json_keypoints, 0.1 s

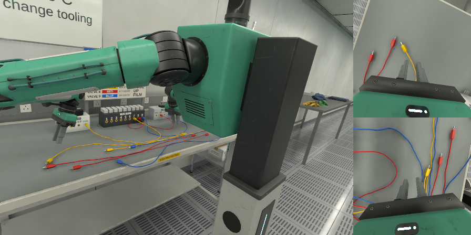R 502 -204 77, 9 -33 -94, -96 -27 0, 22. L 526 427 76, -7 33 -94, 98 20 0, 22. Base. Camera -344 573 457, 70 -65 -29, -65 -75 11
{"right": {"points": [491.1, -164.5, 189.5, 522.3, -198.3, 76.7, 481.9, -209.6, 76.7]}, "left": {"points": [534.2, 387.2, 189.0, 546.4, 431.4, 76.1, 505.4, 422.8, 76.1]}, "base": [0.0, 0.0, 0.000]}

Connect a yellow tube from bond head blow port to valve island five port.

{"right": {"points": [470.3, -180.3, 182.5, 494.6, -220.2, 70.0, 452.9, -224.0, 70.1]}, "left": {"points": [519.9, 412.6, 181.9, 520.6, 458.3, 69.0, 483.0, 439.8, 69.1]}, "base": [-0.1, 0.0, 0.000]}
